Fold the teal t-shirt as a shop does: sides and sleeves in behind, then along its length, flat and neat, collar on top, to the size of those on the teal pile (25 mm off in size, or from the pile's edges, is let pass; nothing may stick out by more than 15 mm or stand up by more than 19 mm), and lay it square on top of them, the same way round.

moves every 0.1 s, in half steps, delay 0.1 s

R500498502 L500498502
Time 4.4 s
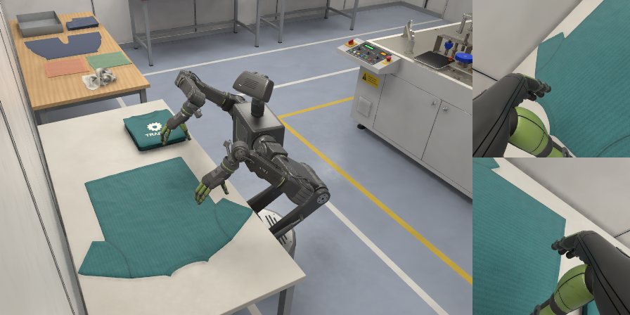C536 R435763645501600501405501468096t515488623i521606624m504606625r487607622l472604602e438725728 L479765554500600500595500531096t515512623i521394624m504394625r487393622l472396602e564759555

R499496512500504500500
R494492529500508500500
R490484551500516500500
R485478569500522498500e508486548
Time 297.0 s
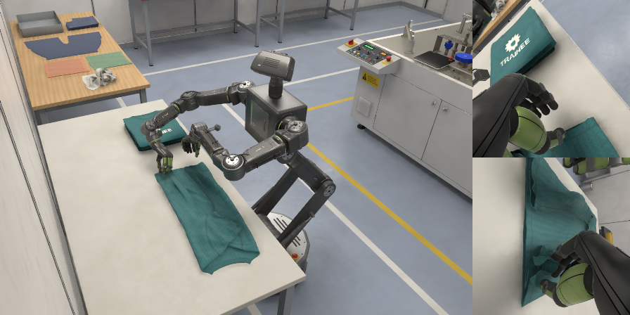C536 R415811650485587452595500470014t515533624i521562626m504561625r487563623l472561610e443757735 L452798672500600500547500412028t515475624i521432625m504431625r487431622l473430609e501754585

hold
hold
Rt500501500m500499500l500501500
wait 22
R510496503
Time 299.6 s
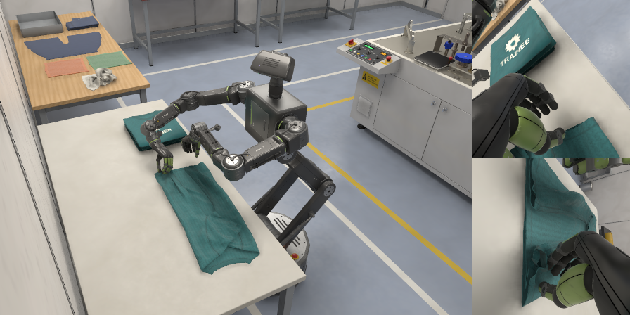C536 R415811650485587452595500470017t515531625i521563625m504563625r487564622l472565609e443757735 L452798672500600500547500412028t515475624i521432625m504431625r487431622l473430609e501754585

R521496506
R531498512502502500500e506492530
R537496515504504500500
R533490516506508498500
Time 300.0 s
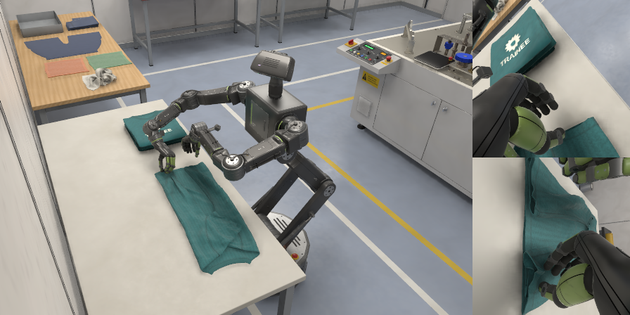C536 R418811651485587453595500469017t515531625i521563625m504563625r487564622l472565609e443757739 L452798672500600500547500412028t515475624i521432625m504431625r487431622l473430609e501754585

R525486514508510495500
R515478511512514495500
R507470508514520493500
R502466504514522493500
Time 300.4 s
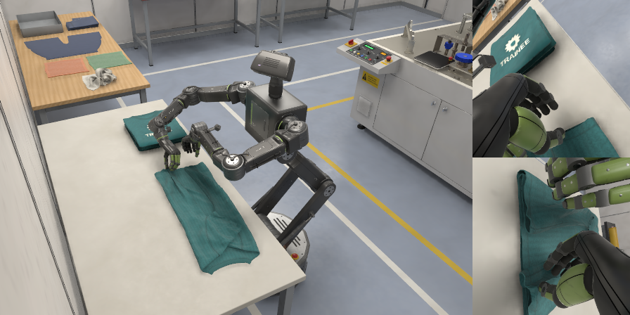C536 R423808655483590460592500462017t515531625i521563625m504563625r487564622l472565609e444754744 L452798672500600500547500411028t515475624i521432625m504431625r487431622l473430609e501754585

R502470502516522493500
R500476498513522491500
R498482496511520489500
R494486496511520487500
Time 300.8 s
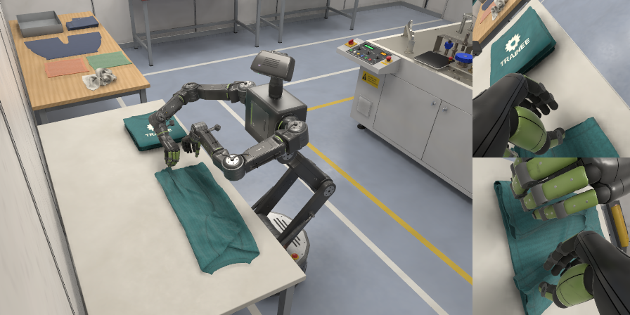C536 R423803656483595473585500447017t515531625i521563625m504563625r487564622l472566609e444750745 L452798672500600500547500412028t515475624i521432625m504431625r487431622l473430609e501754585

R492486495511522489500
R489486493511522489500
R485486493513522489500
R485486491513522489500
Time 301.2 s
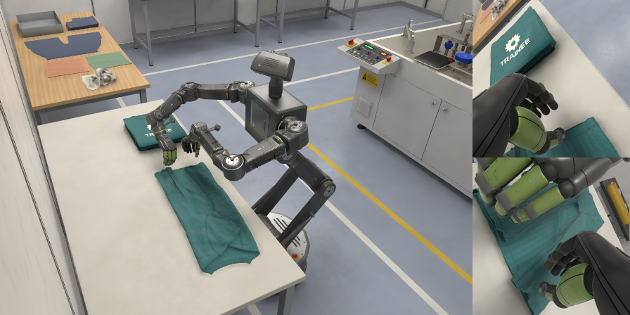C536 R421800656488598484575498433017t515531625i521563625m504563625r487564622l472566609e442748742 L452798672500600500547500412028t515475624i521432625m504431625r487431622l473430609e501754585

R483486491511522489500
R481486491511522489500
R481488491511520489500
R485490493509516491500
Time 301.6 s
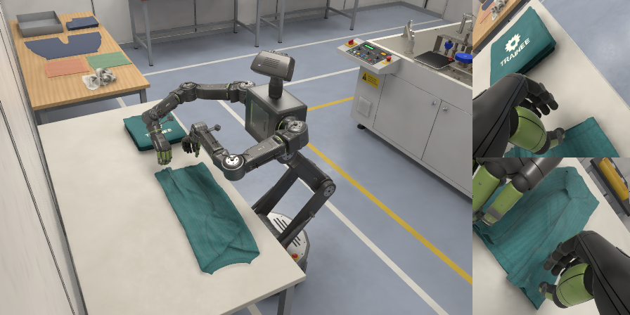C536 R417798654495600495562499422017t515531625i521563625m504563625r487564622l472566609e441745737 L452798672500600500547500412028t515475624i521432625m504431625r487431622l473430609e501754585

R490490495506512496500
R498494496504506498500
hold
R502498500
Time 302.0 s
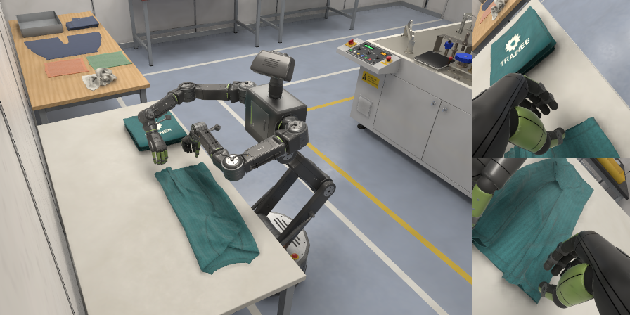C536 R414796653500600501555500416017t515531625i521563625m504563625r487564622l472566609e440744733 L452798672500600500547500412028t515475624i521432625m504431625r487431622l473430609e501754585

hold
Rt500494500i500505500m500506500r500506500l500506500
R504504498500504500500i500506500 L504504496500502500500
R506512498498506500500 L507510491
R506520498498510502500 L509516487500504500500
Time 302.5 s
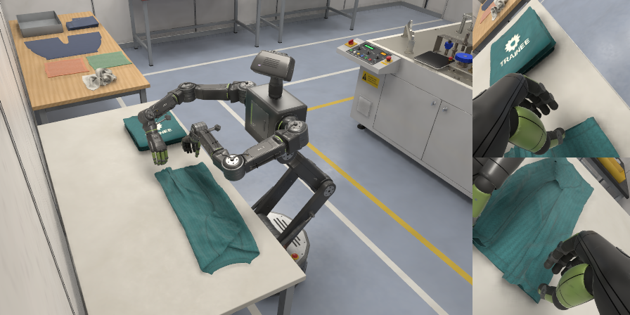C536 R414797653500600501554500416025t515527625i521567625m504567625r487568622l472570609e440744733 L452798672500600500546500411028t515475624i521432625m504431625r487431622l473430609e501754585

R506524496500514502500 L511522485500508500500
R508528495500516500500 L511526485500508500500
R508528495498516500500 L509526487498506500500
R504528496498512500500 L507526491498506500500
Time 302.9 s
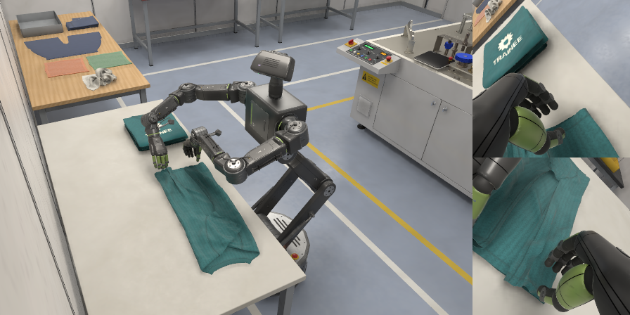C536 R415803652500600500546500411029t515525625i521569625m504569625r487570622l472571609e441747736 L454803669500600500542500409028t515475624i521432625m504431625r487431622l473430609e503757583

R504528498500508500500 L506528494500504500500
R504530498 L504528494
R504528498500502502500 L502528496
R502522498 L502524498
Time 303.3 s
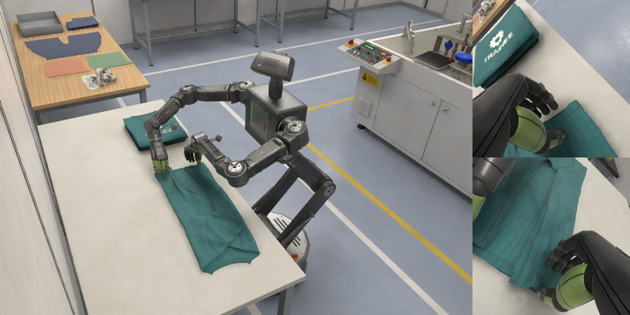C536 R416810652500600500539500408029t515525625i521569625m504569625r487570622l472571609e441749737 L455809667500600500539500408028t515475624i521432625m504431625r487431622l473430609e505761582

R502516500 L504516500
L504506500
hold
hold
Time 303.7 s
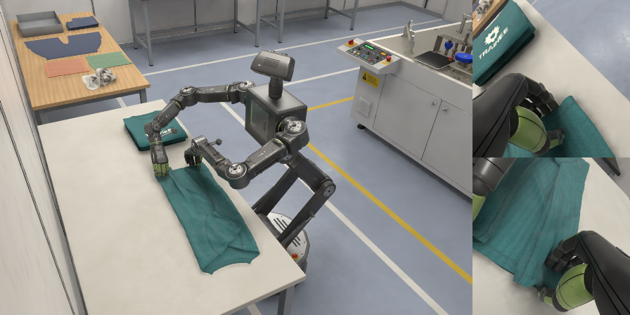C536 R416814652499600500539500408029t515525625i521569625m504569625r487570622l472571609e442751736 L455814667500600500539500408028t515475624i521432625m504431625r487431622l473430609e505763582

Ri500499500
hold
hold
hold
Ri500500501
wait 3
R502500500 L502500500
R502502500i500500499 L502502500
R504504498 L502504498
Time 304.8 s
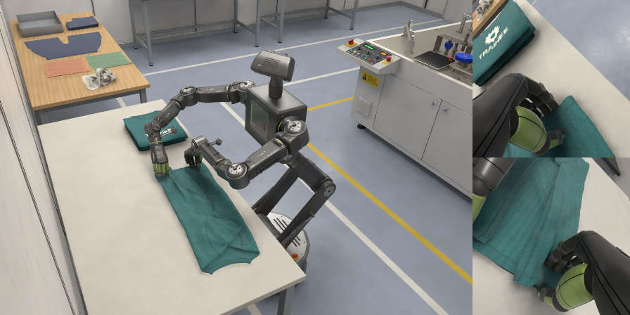C536 R416814652499600500539500408029t515525625i521569626m504569625r487570622l472571609e442751736 L455814667500600500539500408028t515475624i521432625m504431625r487431622l473430609e505763582

R504504498 L502504498
R502504500 L502506498
R502504500 L502506500
R502504500 L502506500m500501500
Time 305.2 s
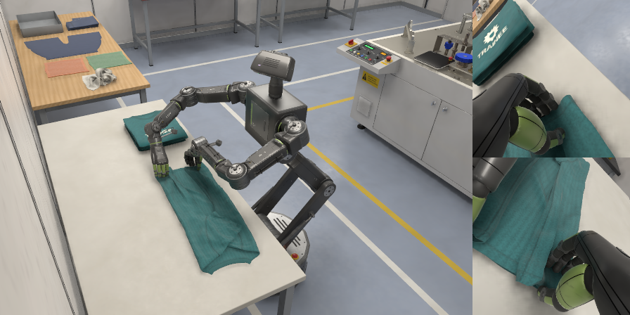C536 R416815652499600499539500408028t515525625i521568625m504568625r487570622l472571609e442752736 L455815667500600500539500408028t515474624i521432625m504431625r487431622l473430609e506764583

hold
R502504500
Ri500501501m500501501
hold
Li500499501m501500501
Rm500502500
Rt500502500i500500501m500499500r500498500l500499500 Li500500501m500501501r500502500l500501500
Rt500506500i500495500m500495500r500494500l500495500 Lt500495500i500506500m500505500r500506500l500505500
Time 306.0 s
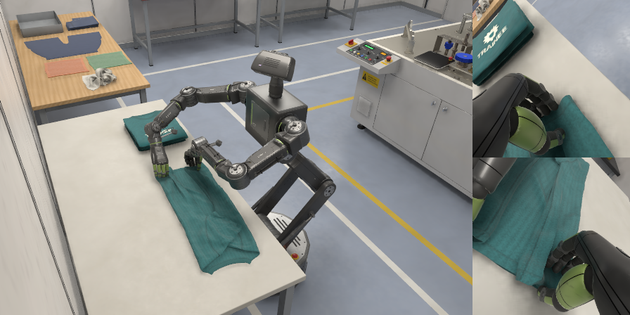C536 R416815652499600499539499408028t515525625i521568625m504568625r487570622l472571609e442752736 L455815667500600500539500408028t515475624i521432626m504432625r487431622l473430609e506764583

R502506502i500494500 Li500506500m500506500
R502506502t500505500i500493500m500495500r500494500l500495500 Lt500495500i500507499m500506499r500506500l500505500
Rt500505500i500494500m500494500r500494500l500494500 Lt500495500i500506500m500506500r500506500l500505500
Rt500505500i500493500r500494500l500494500 Lt500495500i500506500m500505500r500506500l500505500
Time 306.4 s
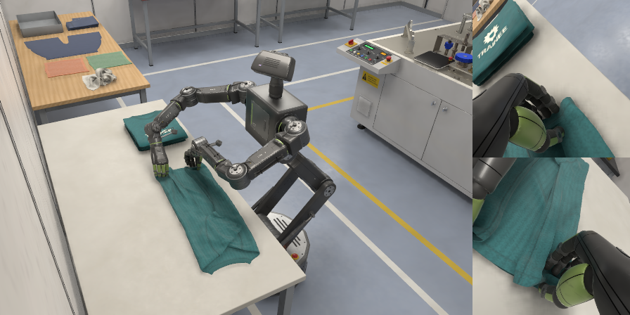C536 R416814651500600499539499408018t515530625i521563626m504564625r487563622l472566609e442752736 L455815667500600500539500408019t515472625i521438626m504438625r487438622l473435609e506764583

Rt500506499i500492499m500494499r500494500l500494500 Lt500494500i500505500m500505500r500506500l500506500
Rt500506500i500497499m500494500r500494500l500494500 Lt500493500i500507500m500506500r500506500l500506500
Rt500506500m500495500r500494500l501494500 Lt500498499i500507499m500506499r500506500l500506500
Rt500505500m500495500r500494500l501494500 Li500508499m500507499r500506499l500506500
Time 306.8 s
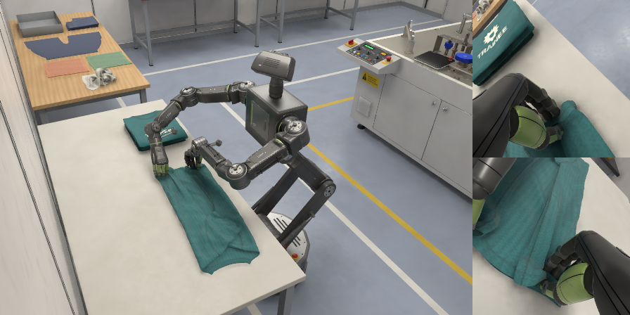C536 R416814651499600499539499408007t515535625i521558626m504557625r487556622l472559610e442752736 L455815667500600500539500408011t515469625i521444626m504442626r487445622l472442610e506764583

Rt500507499m500494499r500494499l500494500 L504506498i500508498m500507499r500506499l500506500
Rt500508499m500494499r501495499l500494500 Lm500507499l500506500
Rt500508499m500494499 Lm500507499
Rt501507498i500496499m500497499r500501500l501500499 Lt501491498m500503498
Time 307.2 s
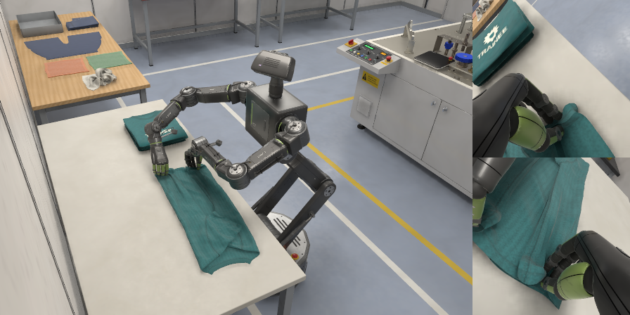C536 R416814651499600499539499408002t515539625i521559626m504553626r487549621l472551610e442752736 L455815667500600500539500408007t514471625i522451625m504448626r487452621l472449610e506764583

Rt501516494i500492497m501495497r500501500l500501499 Lt502484496i499506497m500504497
Rt502523490i499488496m501492496l500501500 Lt502478494i498509496m501506496
Rt502524490i499487496r500499500 Lt502479494
L502504498
